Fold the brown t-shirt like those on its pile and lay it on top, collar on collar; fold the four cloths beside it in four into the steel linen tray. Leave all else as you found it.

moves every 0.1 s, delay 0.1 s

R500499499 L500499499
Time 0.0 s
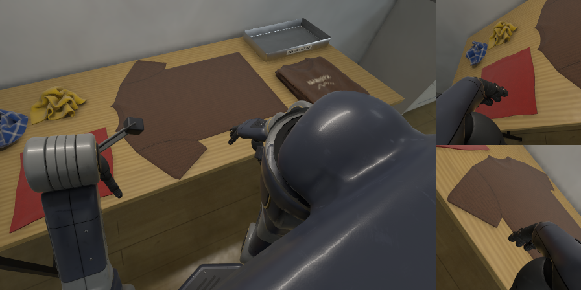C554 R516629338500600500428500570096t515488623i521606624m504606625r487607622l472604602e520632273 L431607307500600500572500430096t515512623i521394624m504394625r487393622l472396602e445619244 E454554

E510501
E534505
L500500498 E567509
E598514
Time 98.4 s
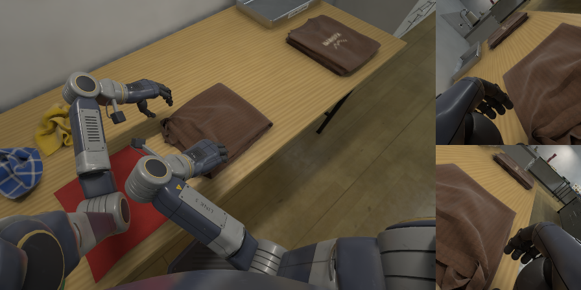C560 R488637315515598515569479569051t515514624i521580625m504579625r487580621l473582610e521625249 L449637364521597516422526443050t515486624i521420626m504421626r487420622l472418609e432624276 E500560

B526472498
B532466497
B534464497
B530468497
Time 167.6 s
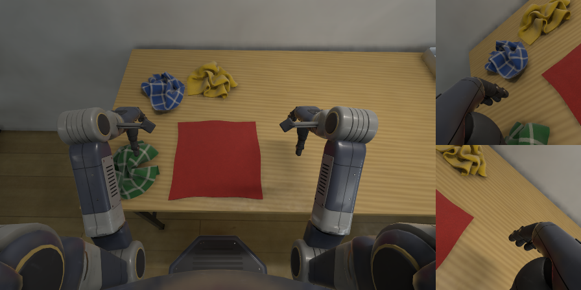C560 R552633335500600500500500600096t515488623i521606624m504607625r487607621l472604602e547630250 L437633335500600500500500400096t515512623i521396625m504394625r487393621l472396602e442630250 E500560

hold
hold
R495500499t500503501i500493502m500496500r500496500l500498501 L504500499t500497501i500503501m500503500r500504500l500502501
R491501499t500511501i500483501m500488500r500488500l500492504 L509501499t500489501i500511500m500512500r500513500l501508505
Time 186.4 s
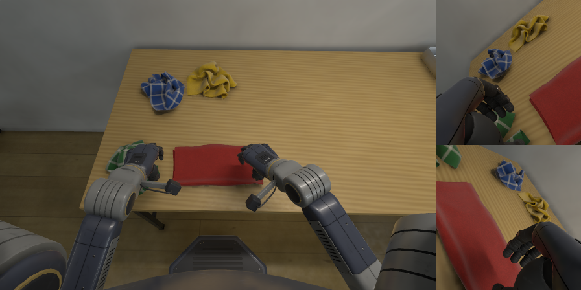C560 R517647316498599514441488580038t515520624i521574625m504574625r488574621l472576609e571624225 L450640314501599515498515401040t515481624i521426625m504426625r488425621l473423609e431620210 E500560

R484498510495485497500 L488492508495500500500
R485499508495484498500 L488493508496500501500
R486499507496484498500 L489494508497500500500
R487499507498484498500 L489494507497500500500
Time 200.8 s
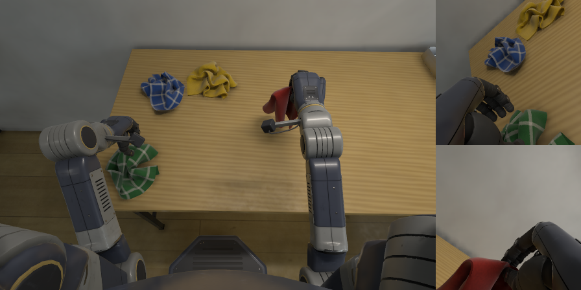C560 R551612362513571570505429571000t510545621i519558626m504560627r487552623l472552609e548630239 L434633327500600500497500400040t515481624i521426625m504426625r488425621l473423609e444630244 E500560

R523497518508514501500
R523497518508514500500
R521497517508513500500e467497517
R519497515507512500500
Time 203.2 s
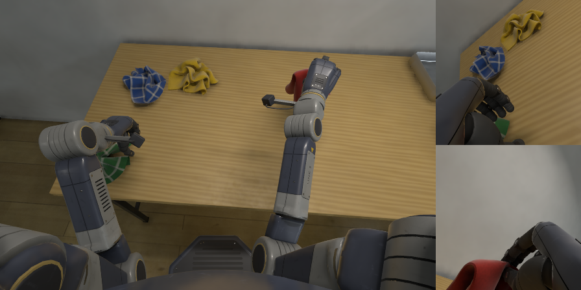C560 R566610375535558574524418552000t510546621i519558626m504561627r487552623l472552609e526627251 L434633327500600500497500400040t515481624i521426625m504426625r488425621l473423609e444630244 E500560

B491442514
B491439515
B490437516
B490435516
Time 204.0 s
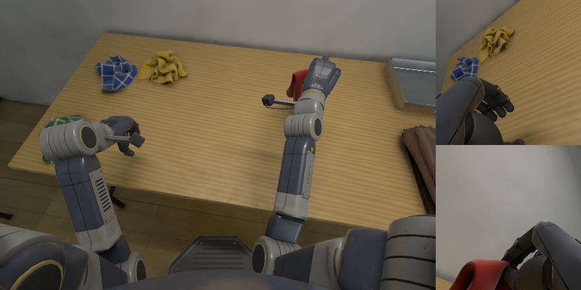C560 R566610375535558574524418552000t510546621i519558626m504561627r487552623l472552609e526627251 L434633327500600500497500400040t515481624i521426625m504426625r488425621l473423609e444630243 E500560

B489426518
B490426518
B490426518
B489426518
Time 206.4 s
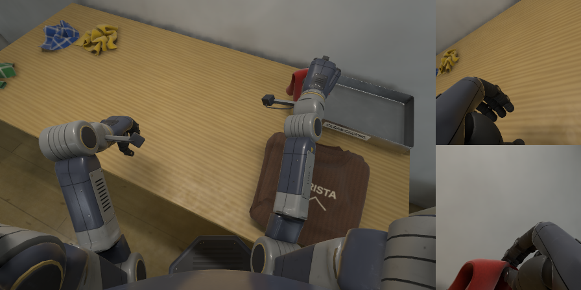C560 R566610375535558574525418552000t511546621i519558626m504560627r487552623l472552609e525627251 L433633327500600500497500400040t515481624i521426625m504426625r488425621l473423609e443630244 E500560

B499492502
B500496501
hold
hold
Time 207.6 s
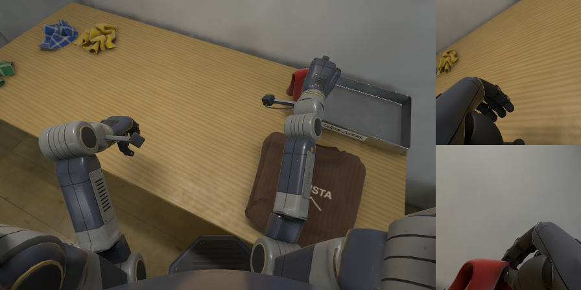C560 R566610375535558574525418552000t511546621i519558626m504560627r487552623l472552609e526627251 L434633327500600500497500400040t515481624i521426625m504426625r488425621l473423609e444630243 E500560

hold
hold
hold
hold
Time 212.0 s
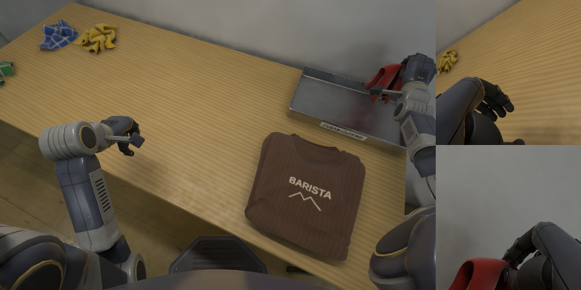C560 R653626397535557574525418552000t511546621i519558626m504560627r487552623l472552609e601595278 L433633327500600500497500400040t515481624i521426625m504426625r488425621l473423609e443630243 E500560

R500510499
hold
hold
hold
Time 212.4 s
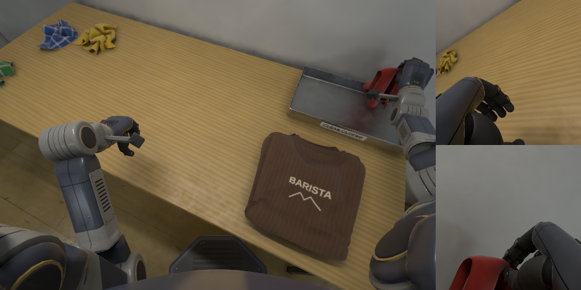C560 R653629397535557574525418552000t511546621i519558626m504560627r487552623l472552609e600595280 L433633327500600500497500400040t515481624i521426625m504426625r488425621l473423609e443630243 E500560

hold
hold
R498499499
R497498498
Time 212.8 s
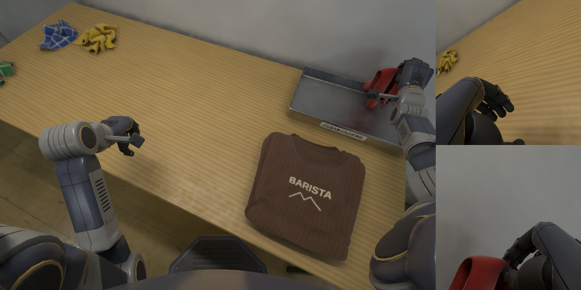C560 R653629397536557574525418552000t511546621i519558626m504560627r487552623l472552609e600595280 L433633327500600500497500400040t515481624i521426625m504426625r488425621l473423609e443630243 E500560

hold
hold
hold
hold
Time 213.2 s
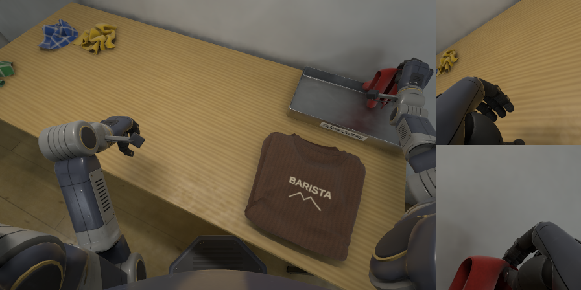C560 R653629397536558574525418552000t511546621i519558626m504560627r487552623l472552609e600595279 L433633327500600500497500400040t515481624i521426625m504426625r488425621l473423609e443630243 E500560

hold
hold
hold
hold
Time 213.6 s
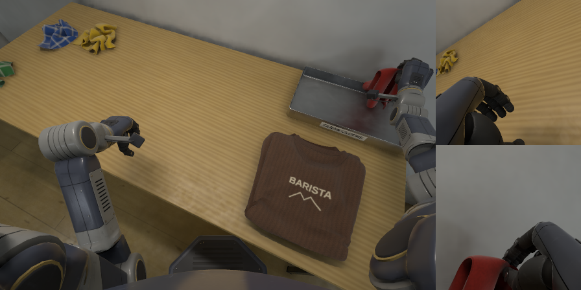C560 R653629397536558574525418552000t511546621i519558626m504560627r487552623l472552609e600595279 L433633327500600500497500400040t515481624i521426625m504426625r488425621l473423609e443630243 E500560

hold
hold
hold
R494503489
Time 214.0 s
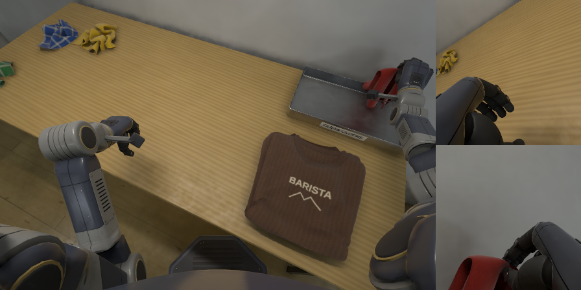C560 R653629397536558574525418552000t511546621i519558626m504560627r487552623l472552609e600595279 L433633327500600500497500400040t515481624i521426625m504426625r488425621l473423609e443630243 E500560

R489508478
R488509473
R488509475500500500500
R488511477498500501500
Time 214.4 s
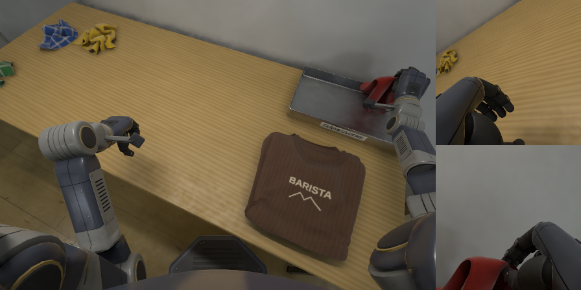C560 R648633388536558573525418552000t511546621i519558626m504560627r487552623l472552609e599604266 L433633327500600500497500400040t515481624i521426625m504426625r488425621l473423609e443630243 E500560

R488513478497500502500
R488514478497500501500e495512478
R490514480498500501500e496509481
R494509487e497505489
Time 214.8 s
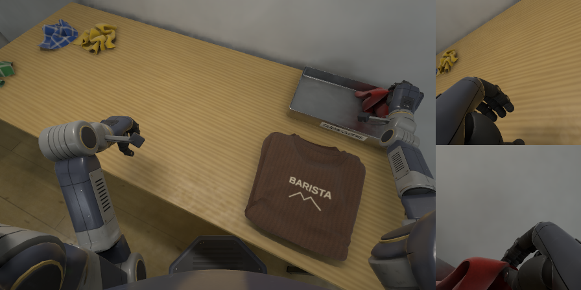C560 R644640378535561571527421555000t511546621i519558626m504560627r487552623l472552609e597610256 L433633327500600500497500400040t515481624i521426625m504426625r488425621l473423609e443630243 E500560

Re499502497
hold
hold
hold
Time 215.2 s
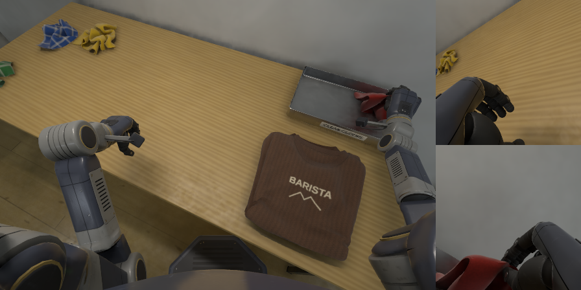C560 R643641378535562571527421555000t511546621i519558626m504560627r487552623l472552609e596611255 L433633327500600500497500400040t515481624i521426625m504426625r488425621l473423609e443630244 E500560

hold
hold
hold
R499498499
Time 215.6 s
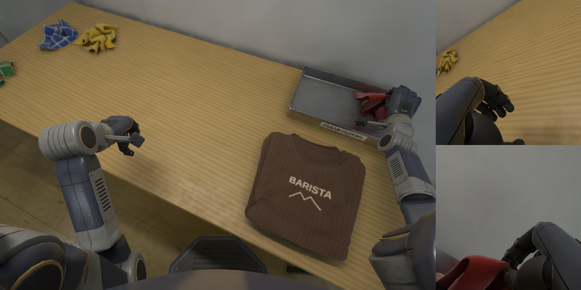C560 R644641378534562571527421555000t511546621i519558626m504560627r487552623l472552609e596611255 L433633327500600500497500400040t515481624i521426625m504426625r488425621l473423609e443630244 E500560

hold
hold
hold
hold
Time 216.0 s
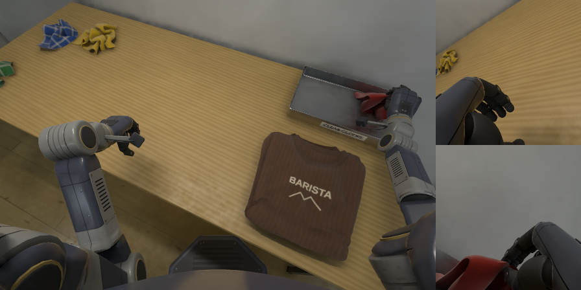C560 R644641378534562571527421555000t511546621i519558626m504560627r487552623l472552609e596611255 L433633327500600500497500400040t515481624i521426625m504426625r488425621l473423609e443630244 E500560

R500490501498500501500
R501481503497500501500
R500473505496500502500
R498469506496500502500
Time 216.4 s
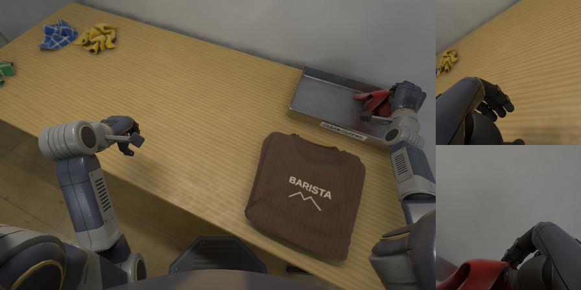C560 R644634379533565568528424559000t511546621i519558626m504560627r487552623l472552609e595612256 L433633327500600500497500400040t515481624i521426625m504426625r488425621l473423609e443630244 E500560

R496467505495499502500e475515517
R495468503494499503500e476511520
R490469501494500503500e477508520
R481470498493500502500e480507516
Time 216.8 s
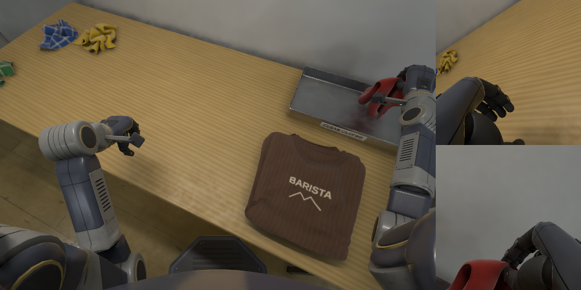C560 R641621381530572563530431565000t511545621i519558626m504560627r487552623l472552609e585617263 L433633327500600500497500400040t515481624i521426625m504426625r488425621l473423609e443630243 E500560

R471472496493499501500e483507511
R463473494494499501500
R457478493494499502500
R455483494493499502500
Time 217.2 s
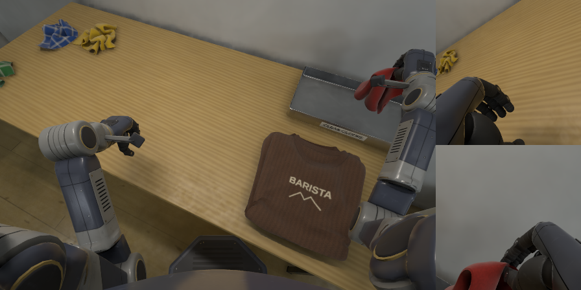C560 R626610379527578556531438572000t511545621i519558626m504560627r487552623l472552609e577620267 L433633327500600500497500400040t515481624i521426625m504426625r488425621l473423609e443630243 E500560

R455489494493498502500
R458494495494498502500
R459498495495498502500
R459499495495498502500
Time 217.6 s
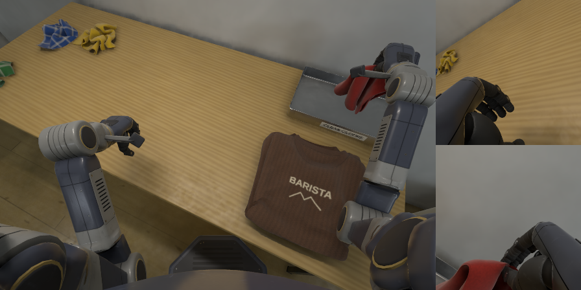C560 R608608376523584549531446578000t511545621i519558626m504560627r487551622l472552609e572622268 L433633327500600500497500400040t515481624i521426625m504426625r488425621l473423609e444630243 E500560

R459499495495497502500
R459498495495497502500
R458499495495498502500e496500503
R457499494495498503500
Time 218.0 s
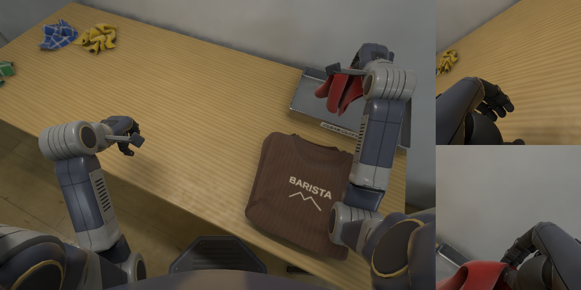C560 R590608374519588544530452583000t511545621i519558626m504559627r487551622l472552609e569623268 L433633327500600500497500400040t515481624i521426625m504426625r488425621l473423609e444630243 E500560

R458499494495498503500
R457500494495498502500
R457500494495498502500t508530483
R458499494495498502500
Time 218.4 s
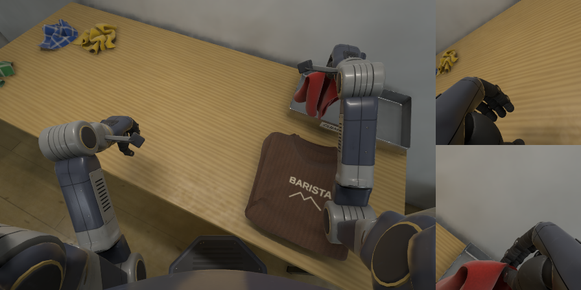C560 R571608372515591538529459587000t511545621i519558626m504559627r487551622l472552609e566623271 L434633327500600500497500400040t515481624i521426625m504426625r488425621l473423609e444630243 E500560

R458499494495498502500
R458500494495498502500
R458500493495498503500
R458500493495498503500
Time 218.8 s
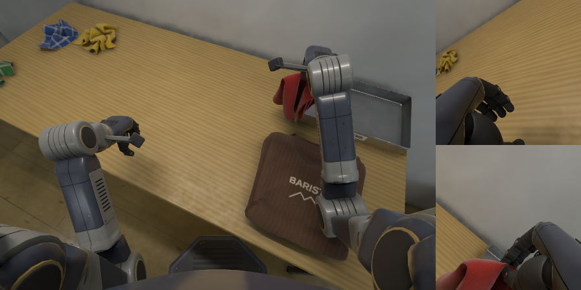C560 R553609369511594531528467590000t511545622i519558626m504559627r487551622l472552609e562622276 L434633327500600500497500400040t515481624i521426625m504426625r488425621l473423609e444630243 E500560

R459500493495498502500e494493516
R459500493495498502500
R459501492495498502500
R458502491494498502500m501485493
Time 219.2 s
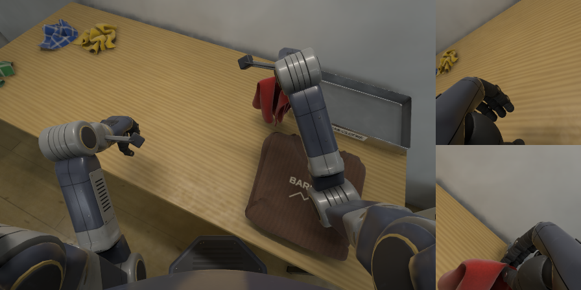C560 R535609366507597525526474593000t512545622i519558626m504559627r487551622l472552609e559619282 L434633327500600500497500400040t515481624i521426625m504426625r488425621l473423609e444630243 E500560

R456504490493499502500
R453506490493499502500
R452509489493499502500
R454511489492499502500
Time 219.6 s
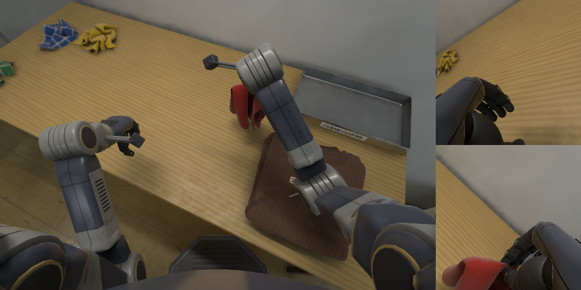C560 R514613362504599515526485595000t511545622i519558626m503559627r487551622l472552609e550616289 L434633327500600500497500400040t515481624i521426625m504426625r488425621l473423609e444630243 E500560

R458513490493499502500e483492511
R463516490493499502500
R470518491493499502500
R478519494494499502500
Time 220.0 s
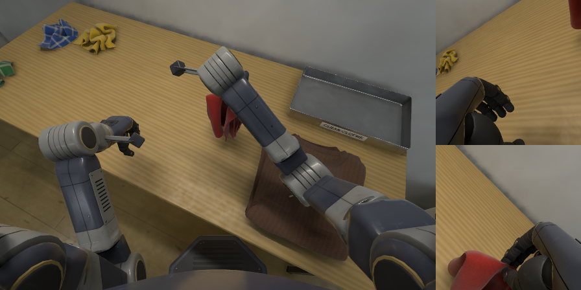C560 R498620358502600504525496597000t512545622i519558626m503558627r487550622l472552609e543613292 L434633327500600500497500400040t515481624i521426625m504426625r488425621l473423609e444630243 E500560

R486523496496499502500
R492528496
R496529497499500501500
R498524498
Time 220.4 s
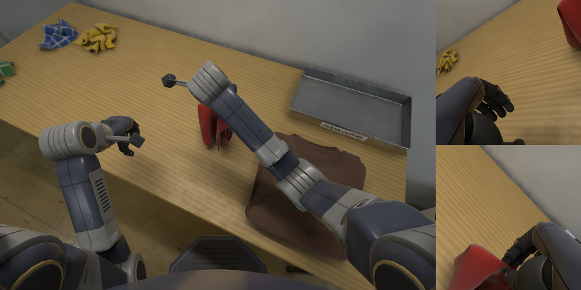C560 R493631357500600500524500597000t512545622i519558626m503558627r487550622l472552609e542616288 L434633327500600500497500400040t515481624i521426625m504426625r488425621l473423609e444630243 E500560

R499515498
R500506499
R501501499
hold
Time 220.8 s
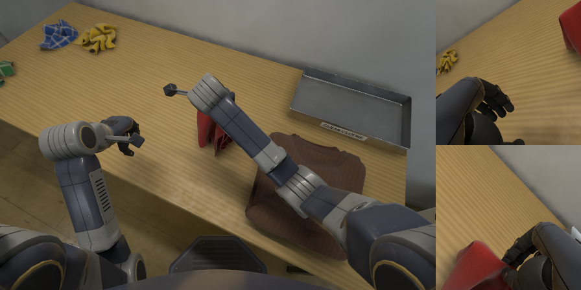C560 R493635357500600499524501597000t512545622i519558626m503558627r487550622l472552609e543618286 L434633327500600500497500400040t515481624i521426625m504426625r488425621l473423609e444630243 E500560

hold
hold
hold
R502500500
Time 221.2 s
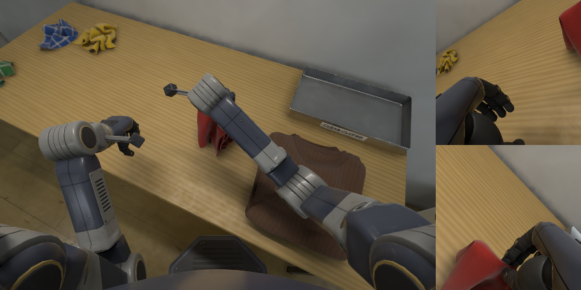C560 R493635357500600500524500597000t512545622i519558626m503558627r487550622l472552609e543618286 L434633327500600500497500400040t515481624i521426625m504426625r488425621l473423609e444630243 E500560

hold
hold
hold
hold
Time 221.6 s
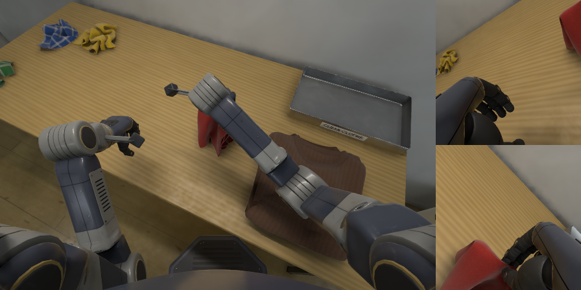C560 R493636357500600500524500597000t512545622i519558626m503558627r487550622l472552609e543618286 L434633327500600500497500400040t515481624i521426625m504426625r488425621l473423609e444630243 E500560

hold
hold
hold
hold
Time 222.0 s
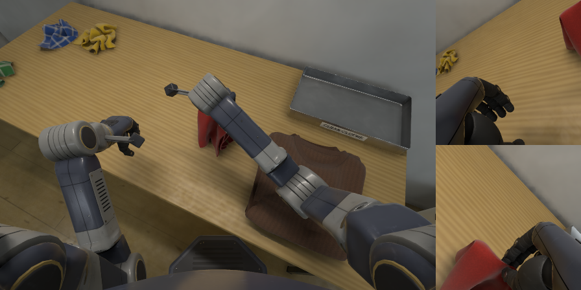C560 R493636357500600500524500597000t512545622i519558626m503558627r487550622l472552609e543618286 L434633327500600500497500400040t515481624i521426625m504426625r488425621l473423609e444630243 E500560

hold
hold
R500502499
R500506499
